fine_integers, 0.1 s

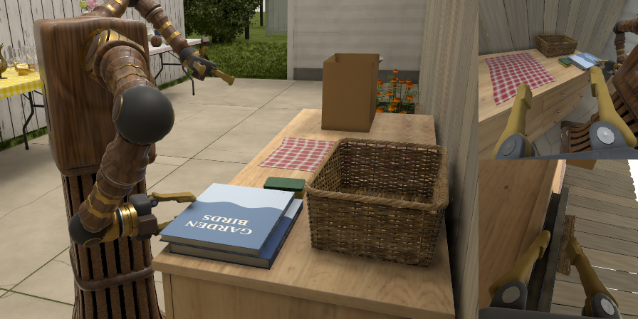R 129 -391 854, 99 9 -5, 6 -7 100, 30. L 421 124 1045, 8 -98 -17, -91 -14 39, 100. Camera -155 -1282 1279, 40 86 -32, 90 -43 -3
12943,-39079,85420,12582,12797,12983,2979,42060,12366,104482,15721,-9447,8953,10000

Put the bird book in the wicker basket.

13271,-39428,85217,12604,12807,12951,2979,42058,12365,104478,15733,-9449,8965,10000
